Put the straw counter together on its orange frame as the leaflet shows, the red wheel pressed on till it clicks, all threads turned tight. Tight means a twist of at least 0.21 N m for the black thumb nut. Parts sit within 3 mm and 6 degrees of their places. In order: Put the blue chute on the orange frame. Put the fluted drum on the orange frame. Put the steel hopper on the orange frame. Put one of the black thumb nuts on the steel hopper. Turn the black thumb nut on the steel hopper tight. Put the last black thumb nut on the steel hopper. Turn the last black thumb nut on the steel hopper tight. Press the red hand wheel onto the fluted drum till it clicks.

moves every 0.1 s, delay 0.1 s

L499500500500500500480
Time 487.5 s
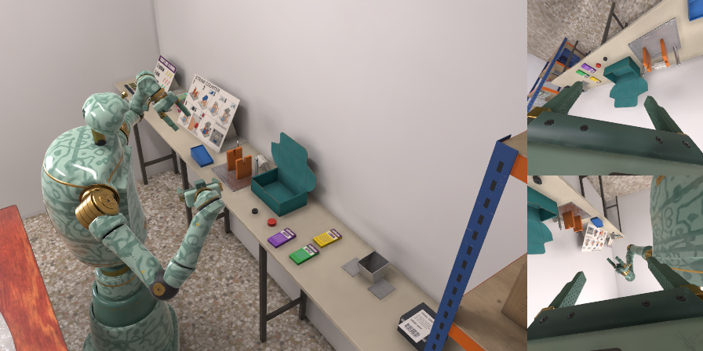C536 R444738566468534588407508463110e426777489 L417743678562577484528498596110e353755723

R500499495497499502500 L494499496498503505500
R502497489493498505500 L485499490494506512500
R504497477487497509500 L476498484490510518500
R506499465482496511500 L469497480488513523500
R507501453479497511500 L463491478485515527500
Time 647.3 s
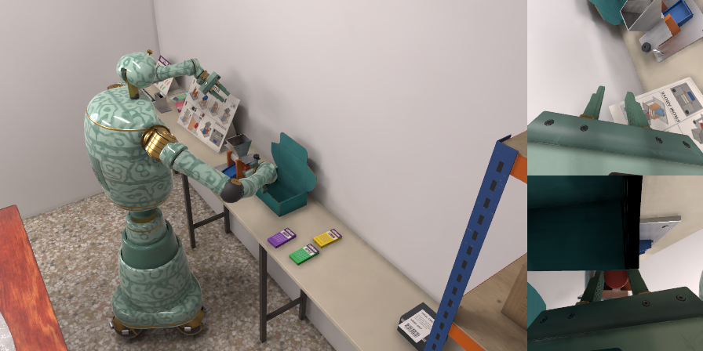C536 R482816697459548578418518445039e471767593 L455760768573565478437576514037e350747800

R499499503
R498498506500500501500
R498498507
R499498507500499501500
R499499505
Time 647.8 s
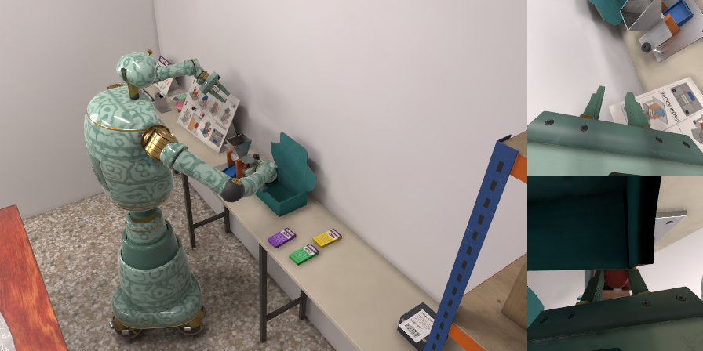C536 R481815699458547577418517445039e472767595 L455760768573565478437576514037e350747800

R498499504
R497500503
R497500503
R497500503
R496500505
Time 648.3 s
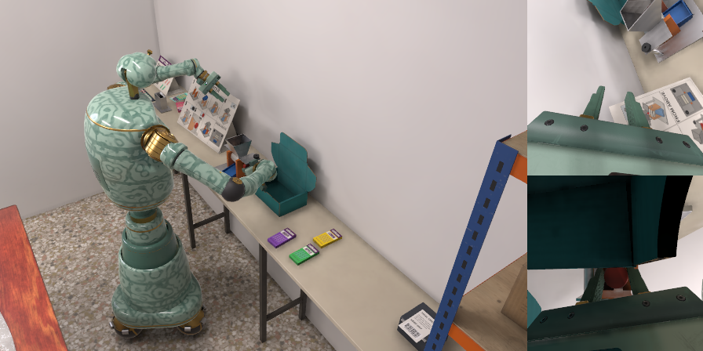C536 R481815701457547577418517445039e472767596 L455760767573565478437576514037e350747800

R496500506
R497500504
hold
hold
hold
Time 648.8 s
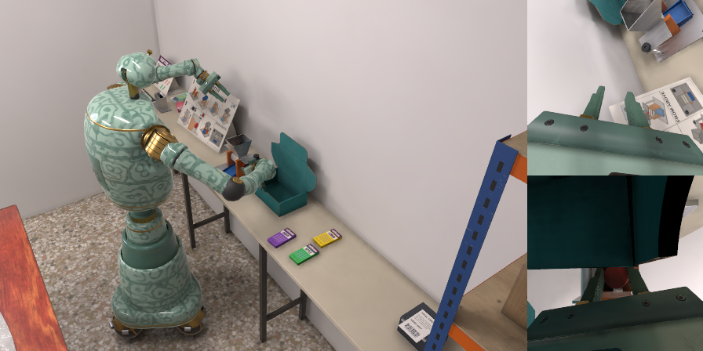C536 R480815703457547577418517445039e472768597 L455760768573565478437576514037e350747800

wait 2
R498500502
R496500505
R495500507
R494500508
R493500510
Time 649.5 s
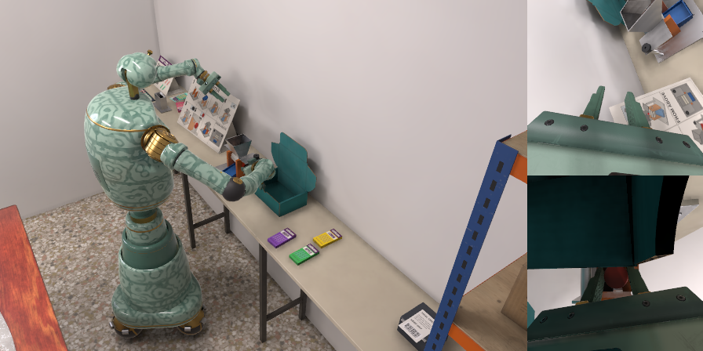C536 R479815703457547577418517445039e472768598 L456760767573565478437576514037e350747800

R491500512
hold
hold
hold
hold
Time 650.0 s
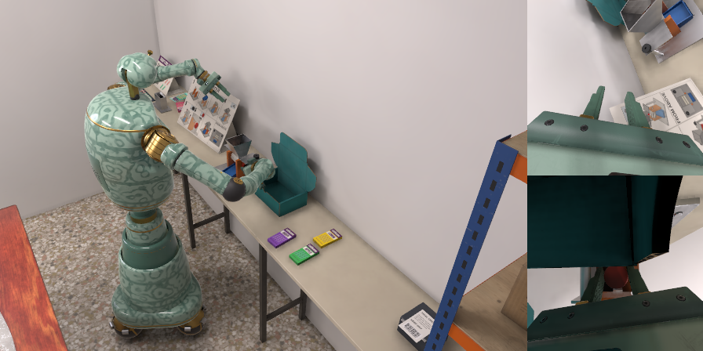C536 R479815703458547577418517445039e473768598 L456760767573565478437576514037e350747800

R495501507
R497501503
R500501500
R502501497
R502501497
hold
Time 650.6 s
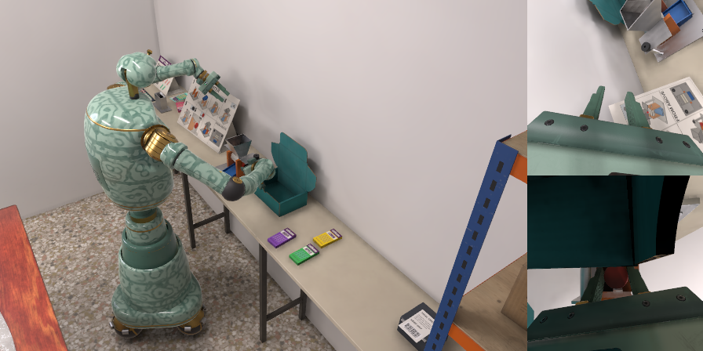C536 R479815703457547577419517444039e472768598 L455760768573564478437576514037e349747800

hold
R499500499500500500510
R498500500500500500506
R498499501
R499499500
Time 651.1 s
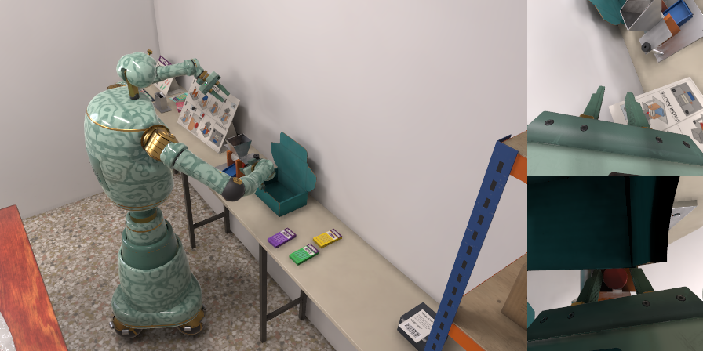C536 R479815703457547577418516445045e472768597 L455760768573565478437576514037e350747800

R502497496
R505494491
R508490484
R511486479
R514482473
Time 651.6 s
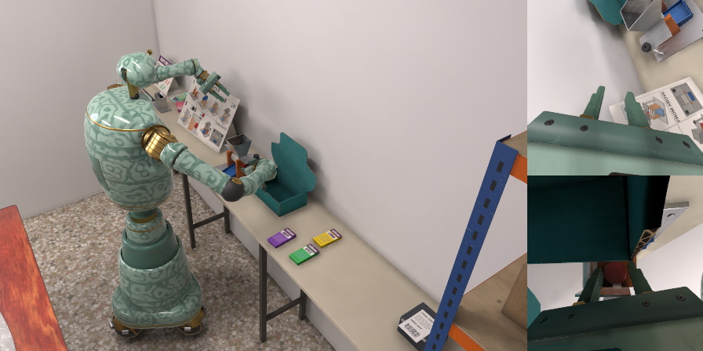C536 R481813699457547577418517445045e472766594 L455760768573565478437576514037e350747800

R517480469500499500500
R518480467
R517480468
R514483473
R510487480
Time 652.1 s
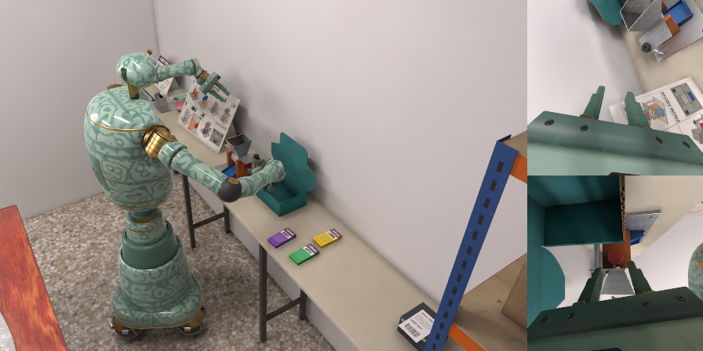C536 R490803684457547577419517444045e470759585 L455760768573565478437576514037e350747800

R505493490
hold
hold
hold
hold
